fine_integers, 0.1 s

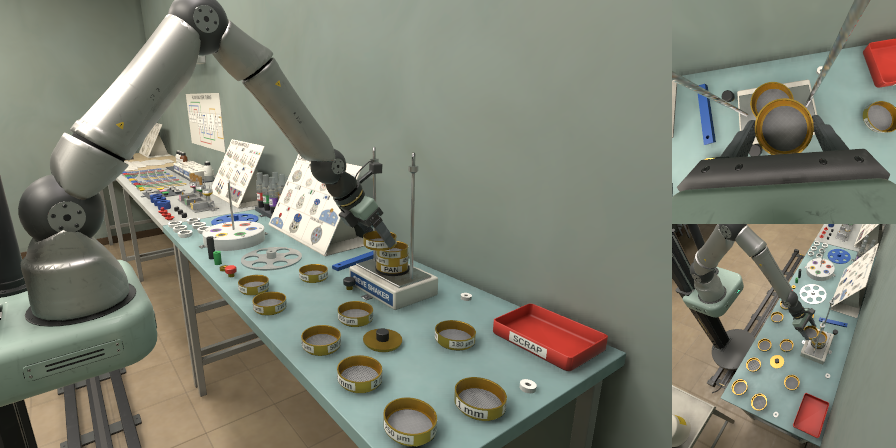R 661 -15 160, 57 -5 -82, -8 -100 0, 79. Base. Camera 44 -810 500, 51 81 -29, 84 -54 -3
66130,-1520,15995,29688,-1185,9366,7925,0,0,0

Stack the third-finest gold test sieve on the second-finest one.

69963,-68,16393,29730,-940,9411,6922,-1,-3,0
